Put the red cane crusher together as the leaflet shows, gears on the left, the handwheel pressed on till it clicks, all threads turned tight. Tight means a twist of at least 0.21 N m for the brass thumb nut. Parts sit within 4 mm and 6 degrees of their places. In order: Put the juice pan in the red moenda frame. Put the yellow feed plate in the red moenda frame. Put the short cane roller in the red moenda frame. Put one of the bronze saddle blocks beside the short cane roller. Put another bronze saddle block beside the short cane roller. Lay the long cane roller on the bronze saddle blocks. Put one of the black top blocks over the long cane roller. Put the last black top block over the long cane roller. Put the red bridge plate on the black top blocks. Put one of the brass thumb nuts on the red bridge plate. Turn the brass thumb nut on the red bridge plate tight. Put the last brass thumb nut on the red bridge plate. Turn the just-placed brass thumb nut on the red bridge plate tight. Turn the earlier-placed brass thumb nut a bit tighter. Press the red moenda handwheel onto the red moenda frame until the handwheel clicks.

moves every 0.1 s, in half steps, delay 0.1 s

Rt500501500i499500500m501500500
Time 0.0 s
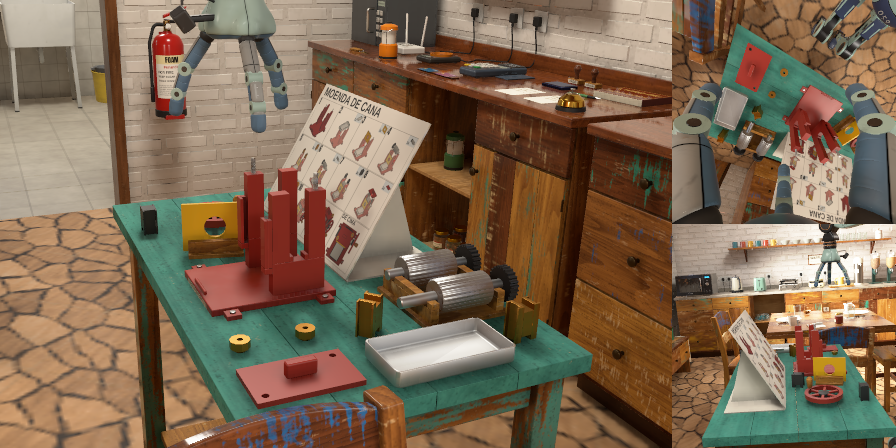C520 R469550495500600500459500591142t500418647i571541647m429541647e383485508

R513514498500510500500t500505500i496498500m504498500
R534538493501526498500
R554562489501542498500t500504500i496498500m504498500
R566578484503552499500t500503500i497498500m503498500
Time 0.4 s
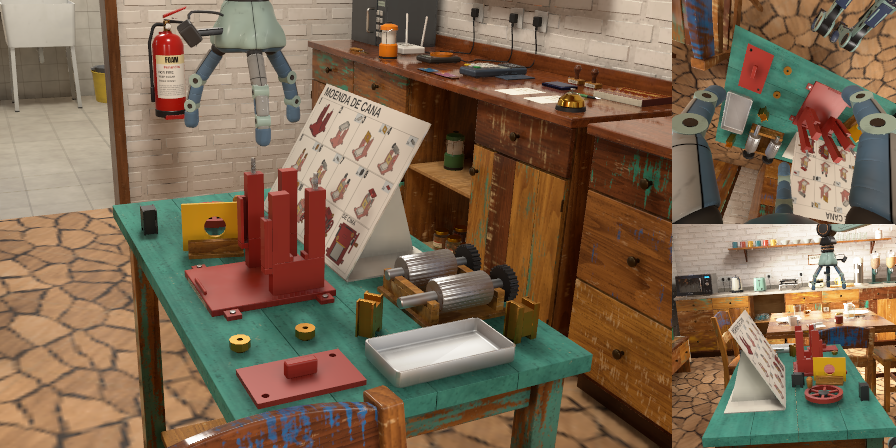C520 R476557494500600500477500597137t500423647i566538647m434538647e390488507

R575586485503558499500t500503500i497498500m503498500
R579590484501562496500t500503500i497498500m503498500
R579590484501562496500t500499500i499499500m501499500
R580592483503562497500t500509502i487493502m513493502
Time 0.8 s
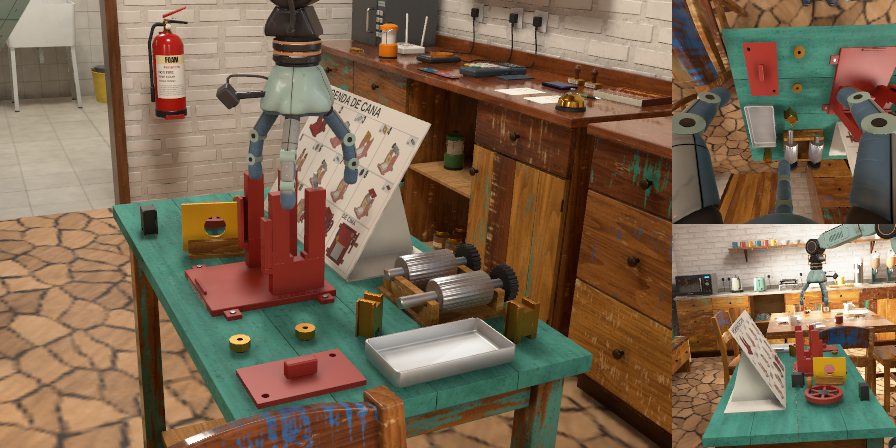C520 R490574491501600501516498599129t500427647i563536647m437536647e403495504

R580592483503562497500t500501500i499500500m500500499
R579590484501562496500t500509501i489493501m511493501
R577588484501560496500t500497498i506503498m494503498
R575588485503560497500t500497499
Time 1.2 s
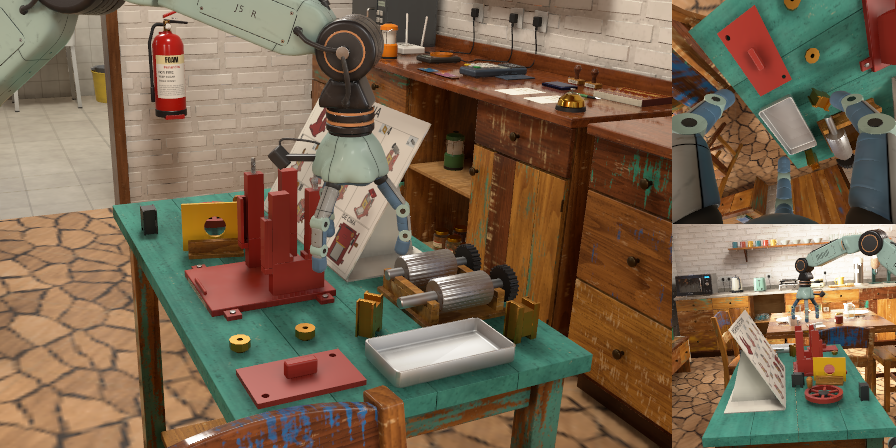C520 R510597487503600502564497577113t500433648i555531648m445532648e424515499

R566580486504554495500t500495499
R554572491503546497500
R538560494503538497500i501501500m499501500
R523550495501528496500
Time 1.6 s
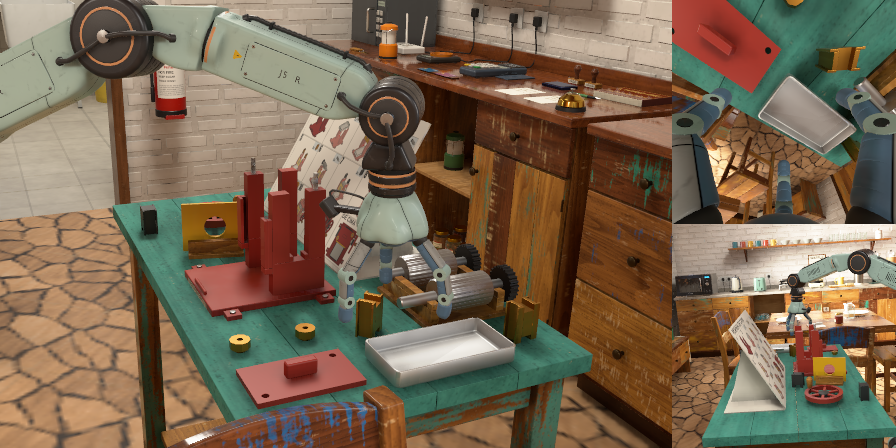C520 R521613484504600503587495549127t500428647i562536646m438536646e435531496

R512530496501516498500
hold
R502500501501502498500
hold
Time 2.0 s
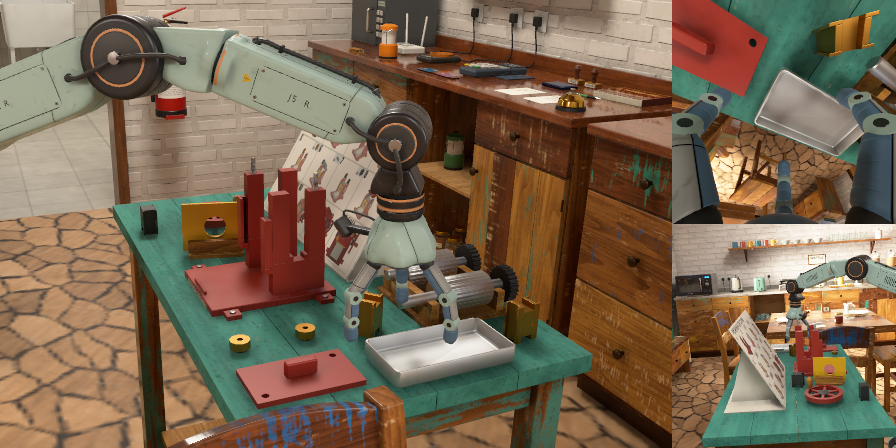C520 R523617484506600503590494542128t500428647i562536647m438536646e436534496

R500500500t500502500i501500500m499500500
Rt500519501
hold
Rt500516500
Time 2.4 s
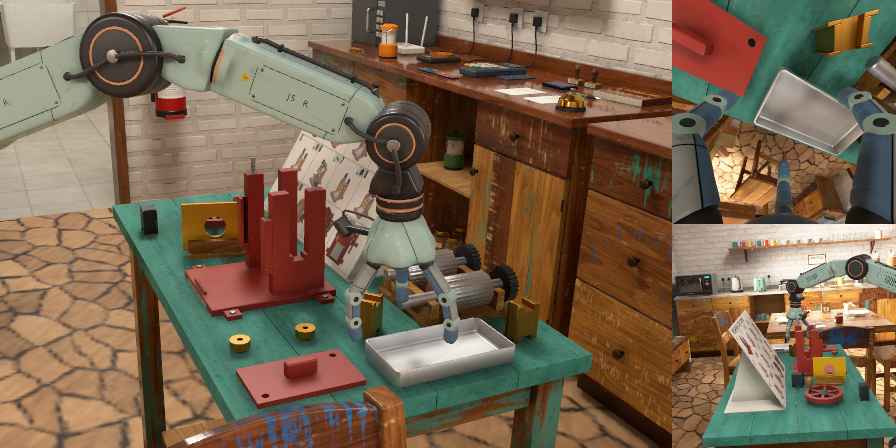C520 R523617484506600503590493542121t500439648i563536647m437536646e436534496

Rt500510498
hold
Rt500503499
Rt500500501
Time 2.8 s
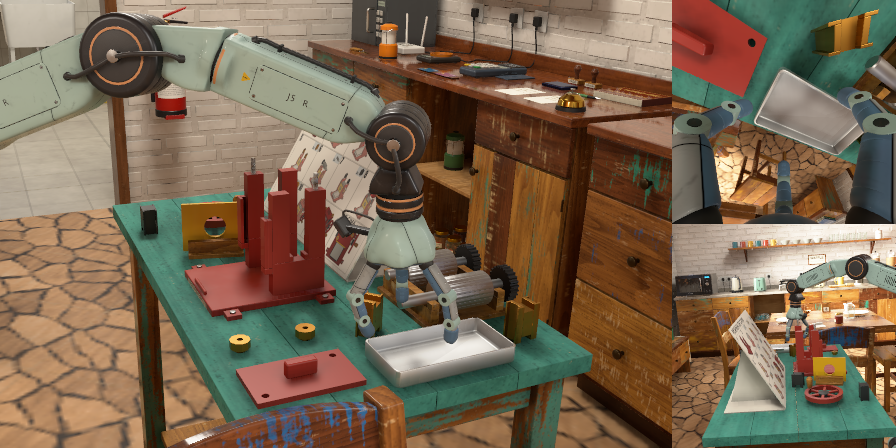C520 R523617484506600503590493542113t500452647i563536647m437536646e436534496

Rt500499501
hold
Rt500499500
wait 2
R500516500
R499532502
R497536501
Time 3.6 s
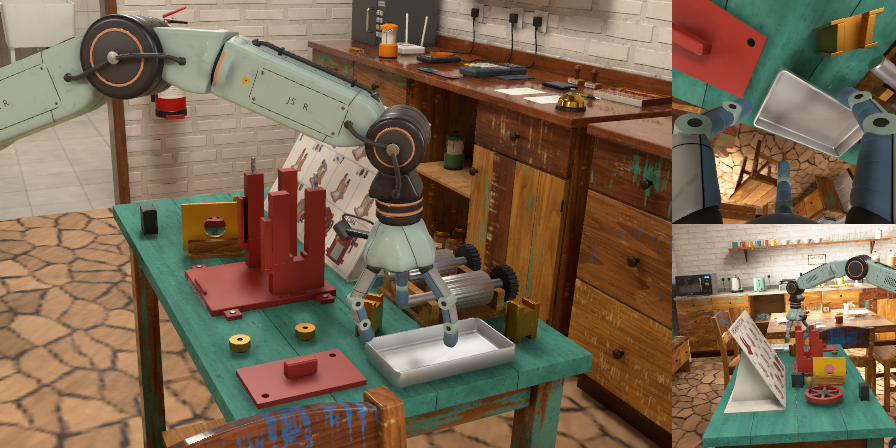C520 R523620484506600503590493542113t500451647i563536647m437536646e436535496

R497536501
R500530500498500499500
R500526500
R499522502
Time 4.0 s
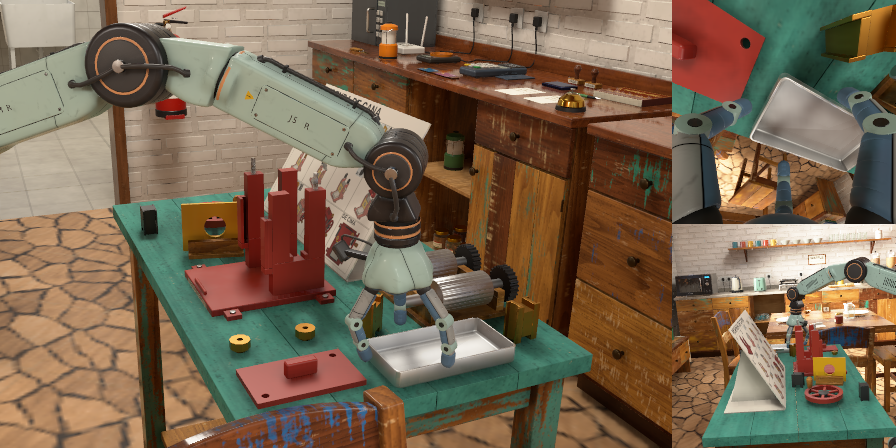C520 R523627484506600502590494542113t500451647i563536647m437536646e437537496

R499518502
R500510500
hold
hold
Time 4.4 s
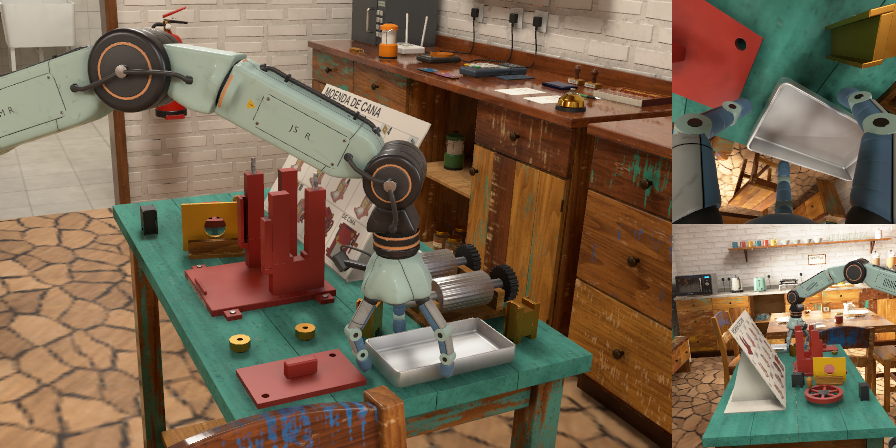C520 R523630484506600502590494542113t500451647i563536647m437536646e438538496

Rt500491500i495498500m505497500
hold
Ri496498500m505498500
Rt500496500i496497500m505497500
Ri496497500m505497500
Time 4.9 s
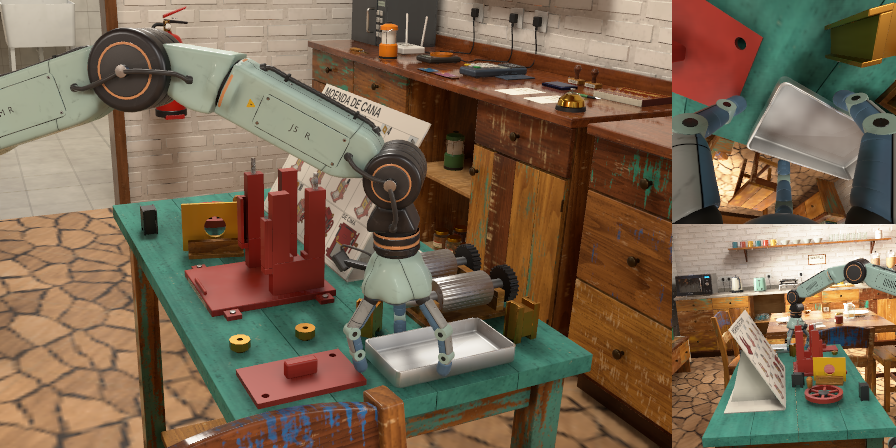C520 R523629484506600502590493542108t500444647i557533646m443532646e438538496

Ri495497500m505497500
Rt500493499i495497500m501500500
Rt500499500i492496501m508496501
Rt500508500i482490501m519490501
Rt500519499i471484498m530483498
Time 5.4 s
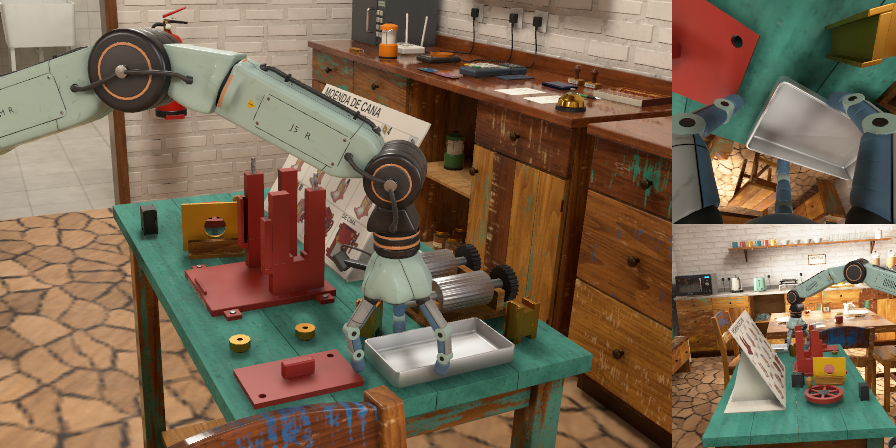C520 R523629484506600502590494542107t500441647i555531646m444531646e438538496

Rt500519498i468484497m533483496
Rm532487496
Rt500507499
hold
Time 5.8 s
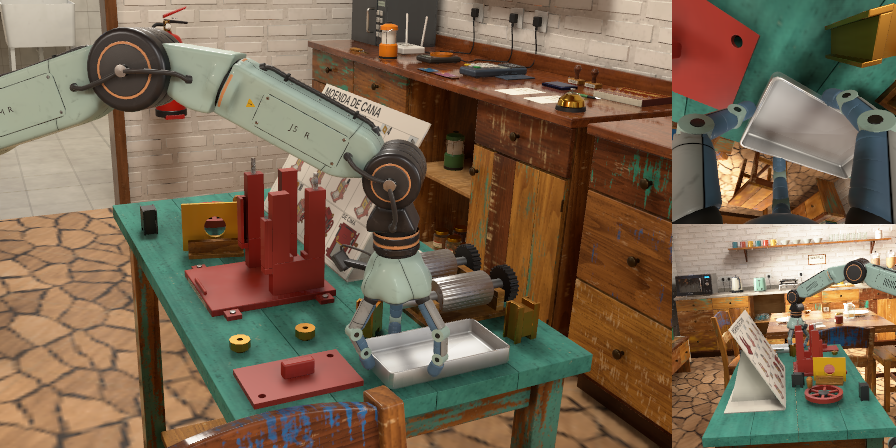C520 R523629484506600502590493542091t500456646i554523647m446523647e438538496

Rm532490496
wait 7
Rm533490496
hold
Ri468491496
hold
hold
Rm533491496
hold
hold
R500472500
R497442501
R483420507500498500500
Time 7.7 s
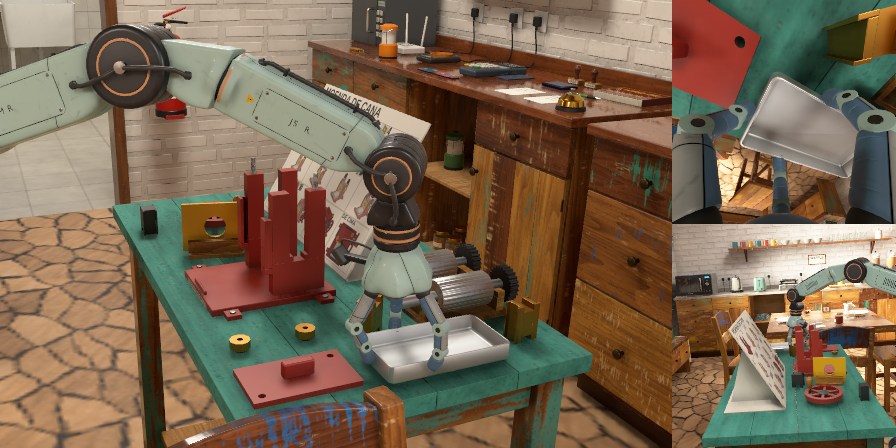C520 R523623484506600502590494542091t500456646i554523647m446523647e437535496

R465410516
R447412524500498500500
R435420529
R428422531499498502500
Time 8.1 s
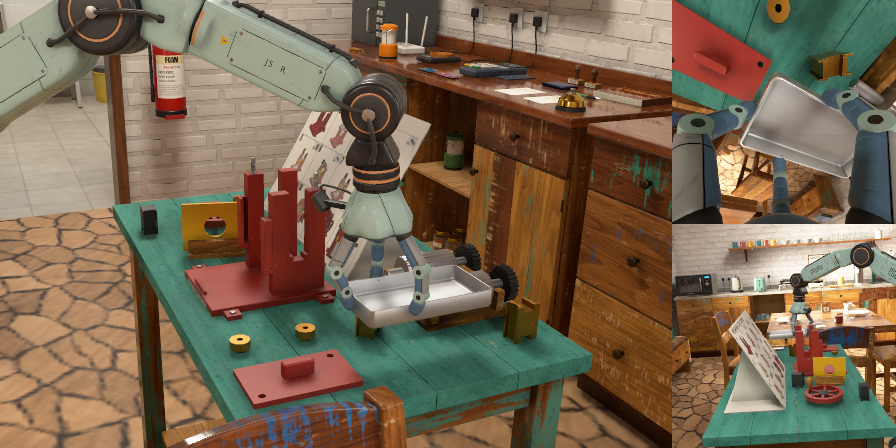C520 R514607488506600502590493544091t500456646i554523647m446523647e429521499

R428424533501498503500
R425426534502498501500
R423428535
R418432538499496502500
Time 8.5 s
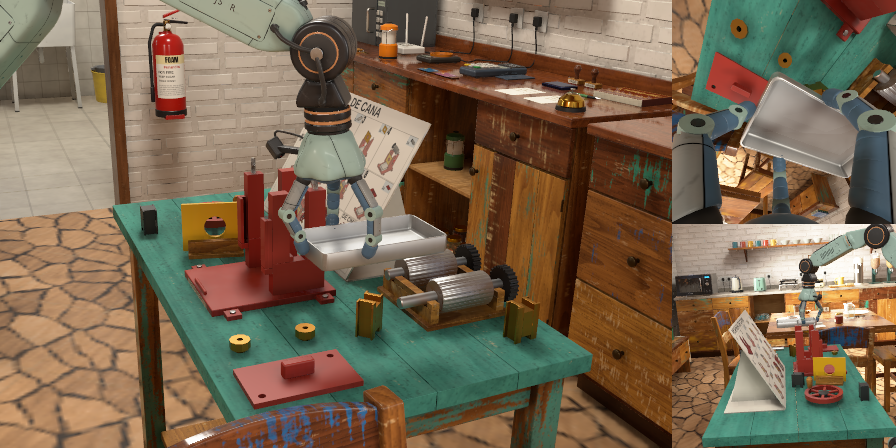C520 R496589496506600502589493545091t500456646i554523647m446523647e409499505

R415442539
R410456541501498503500i467492496
R406468542502498501500
R403482543502498501500
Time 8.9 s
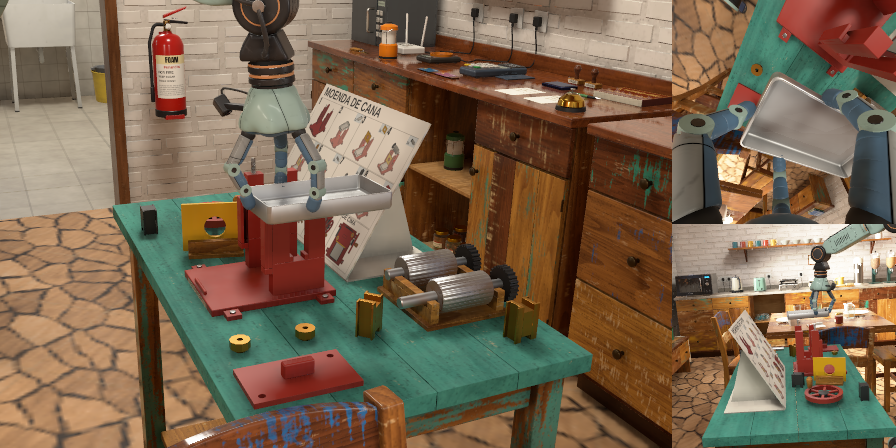C520 R476579505506600502588493547091t500456646i554523647m446523647e390488510

R400492546m533492496
R400496546501498503500
R401498545
R401500545500498500500
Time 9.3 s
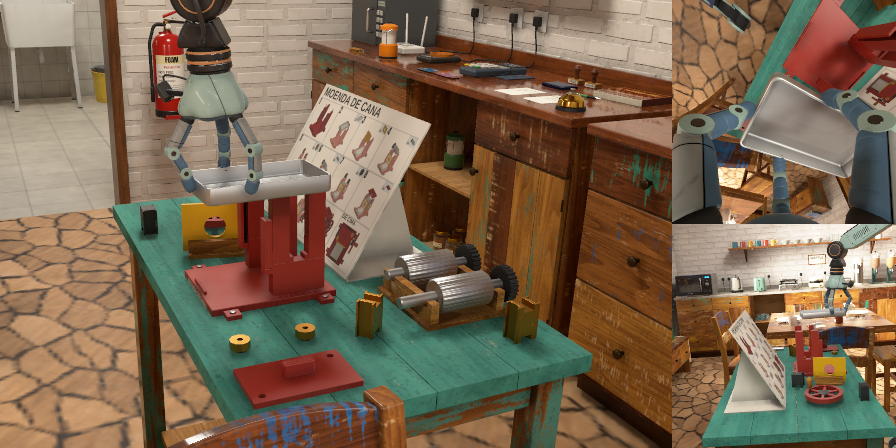C520 R454578515506600503588494548091t500456646i554523647m446523647e370481511

R399504544502496501500
R403520543m534492496
R415542539501498503500
R440568528
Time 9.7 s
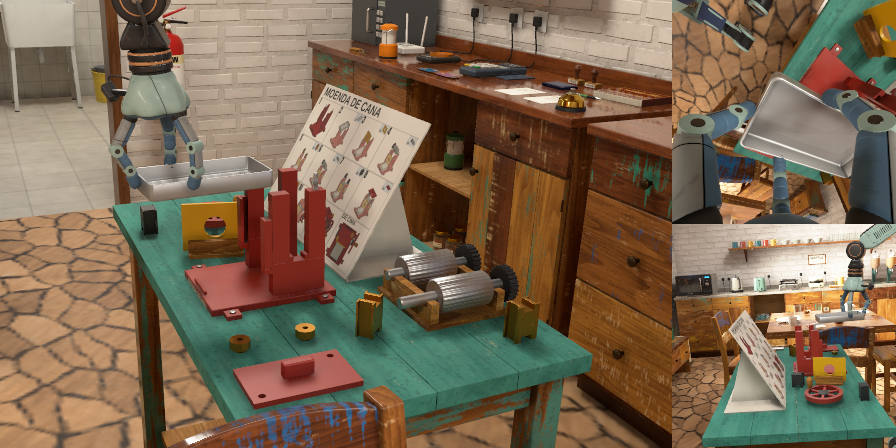C520 R433583524506600503587494549091t500456646i554523647m446523647e354479509

R462588519501498503500
R484592509502498501500
R497588503
R498578499500498500500
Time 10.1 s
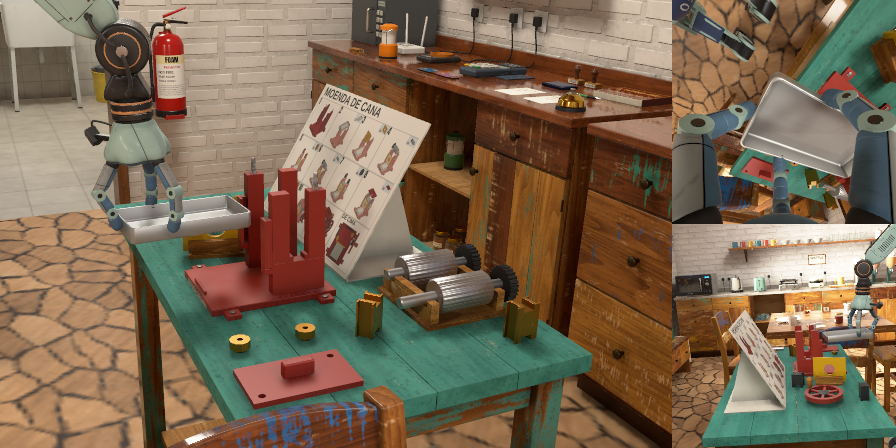C520 R428602527505600503586494550091t500457646i554523647m446523647e364480511

R498568499
R500558500501498498500
R500548500i467493496
R500536500
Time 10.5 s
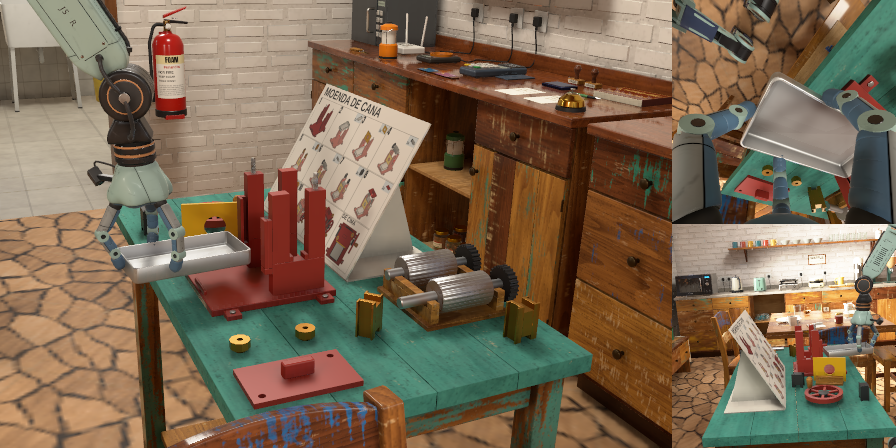C520 R428616527505600503586494552091t500457646i554523647m446523647e376483514

R500526500
R500514500
hold
R498498499
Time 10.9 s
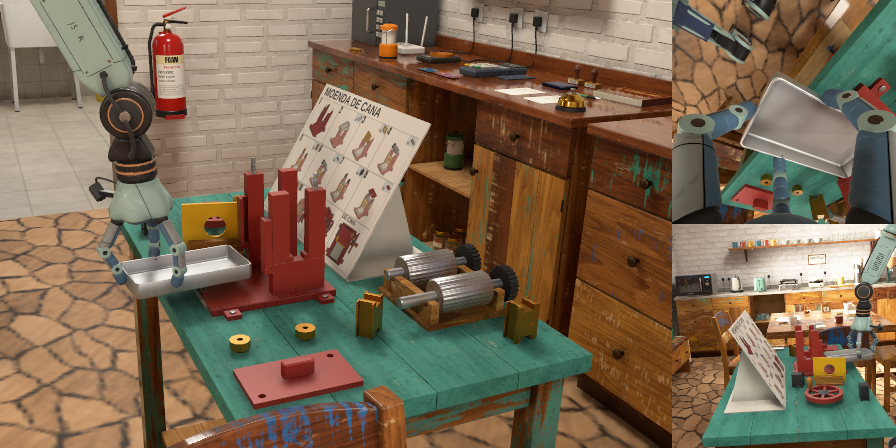C520 R428620527505600503586494552091t500457646i554524647m446523647e379484515

hold
hold
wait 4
R508500503501500498500m534493496
R515502505499498496500
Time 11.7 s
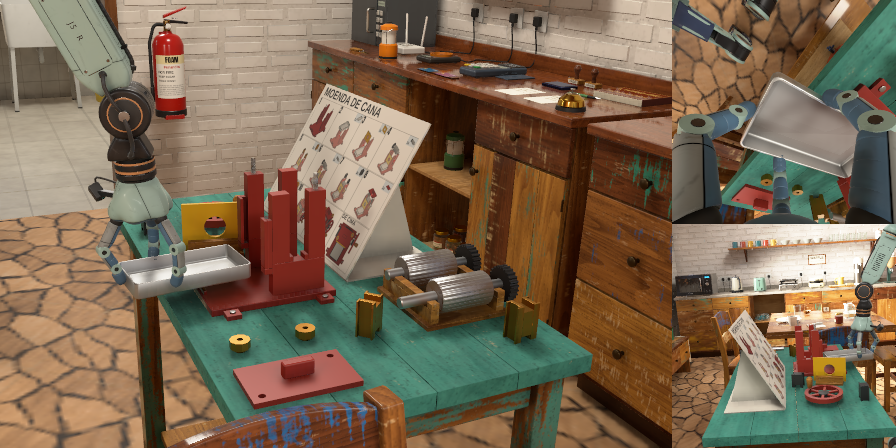C520 R429620527506600503585494551091t500457646i554524647m446523647e379484515

R519502506
R517498506m534492496
R513498500i466493496
R508500494501502498500
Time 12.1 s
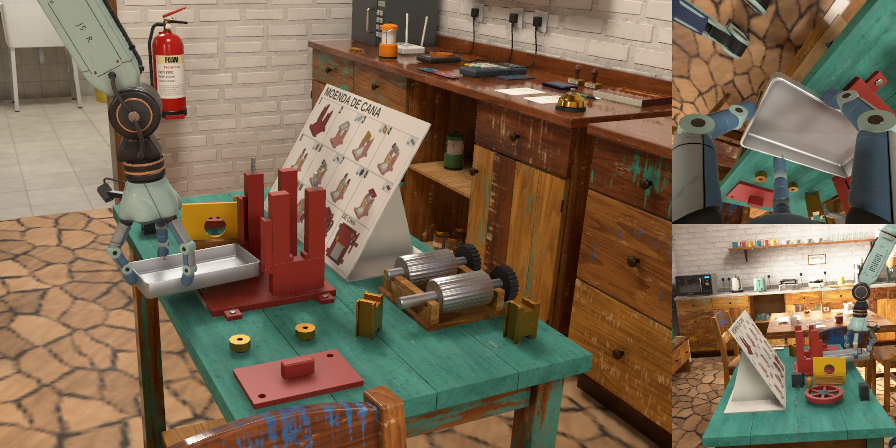C520 R432620528507600502585493552091t500457646i554524647m446524647e381485515

R509500503501506498500
R513498519500510500500
R519498525500512500500
R523500525500510500500t500506499i466494496
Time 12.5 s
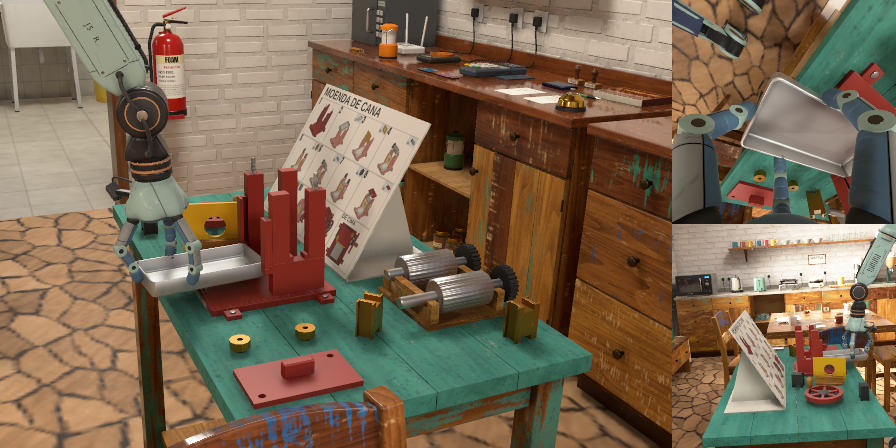C520 R435620530507600502588493547091t500457646i554523647m447524647e383486516

R533502528501508498500
R541504529501506498500i466494497
R549506531500504500500
R553508531499502502500
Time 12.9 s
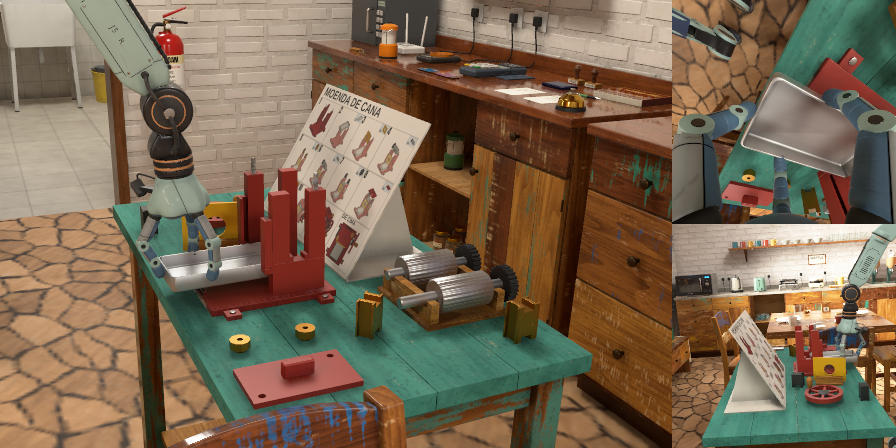C520 R444621537507600501590493543091t500457646i554524647m447524647e390489519

R552508526499500502500t500505500i465493496
R547508522499500502500
R535508516499500502500
R523508512499500502500
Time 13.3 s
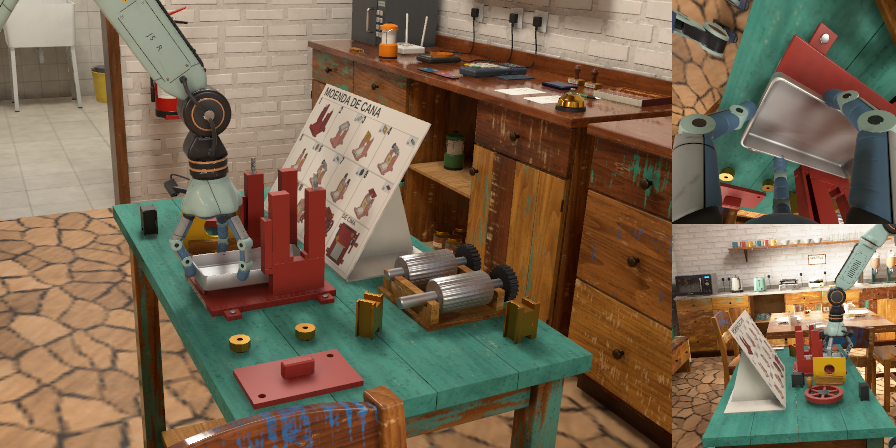C520 R453623541505600500590496543091t500457646i554524647m447524647e397493522

R513506506
R506506502
R500510500504500495500m534492496
R498514499505500491500
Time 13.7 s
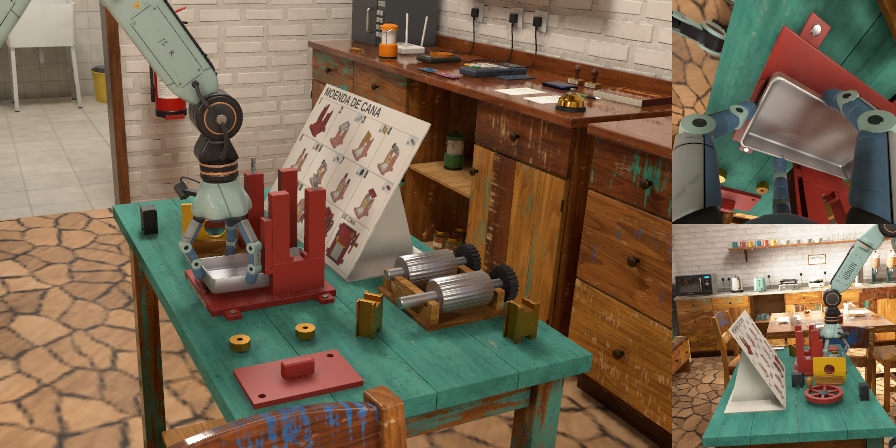C520 R455625542505600501590495543091t500457647i554524647m446524647e400495523

R500510500
R500502500
hold
hold
Rt500483500i508505500m492504500
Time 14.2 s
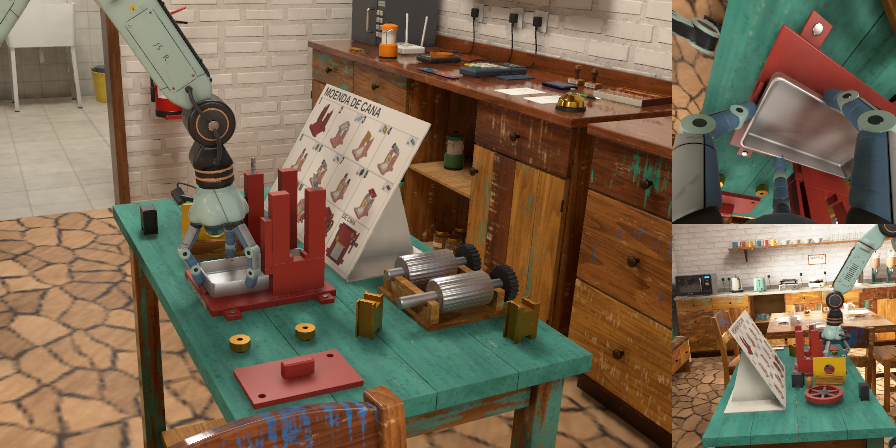C520 R455626542507600502590493543091t500457647i554524647m446524647e400495523

Rt500479499i510506499m490506499
Rt500479499i512507498m488508498
R500502500t500497499i509507498m491507498
Rt500507500i503506500m497506500
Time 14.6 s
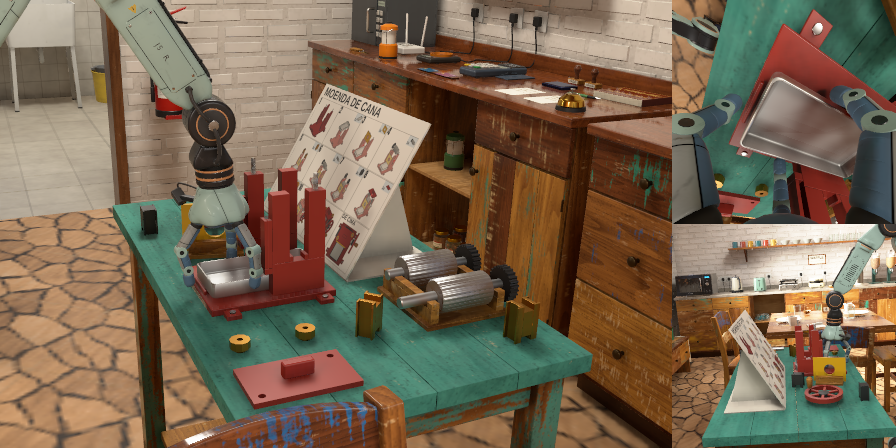C520 R455626542507600502590492543121t500436646i564530646m436530646e400495523

Rt500509501i499504501m501505501
Ri497502501
Rt500504500i495503501m503501501
Rt500504499i494503501m504502501
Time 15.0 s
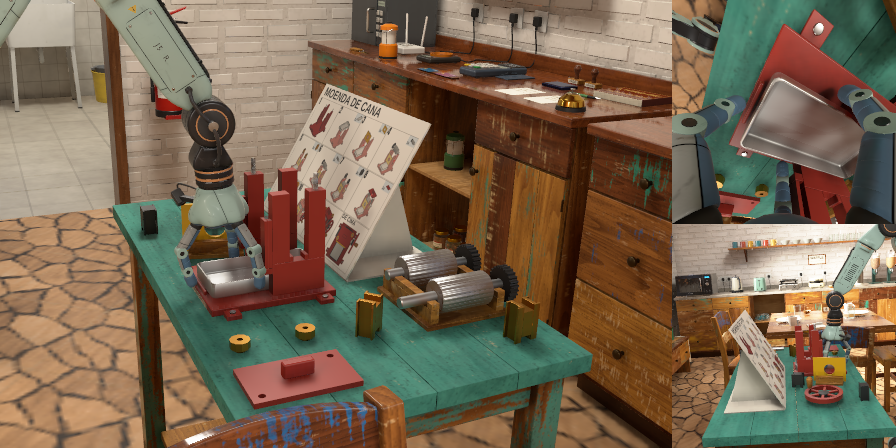C520 R455626542507600502590492543118t500445647i565535646m435535646e400495523

Ri494504501m504502501
hold
Ri499503500
R502496501i503503499m499502500
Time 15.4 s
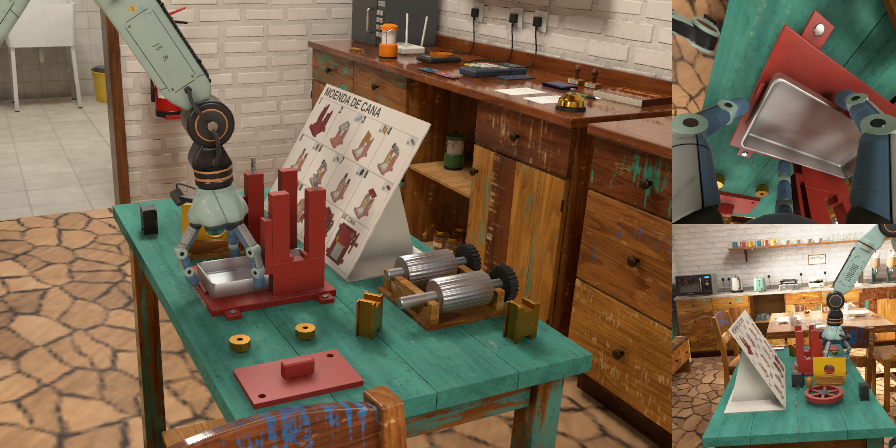C520 R455626542508600502590492543112t500449646i560536648m439536647e400495523

R504470501t500499500i506502498m497501499
R504440501499502502500
R503414505
R501400511
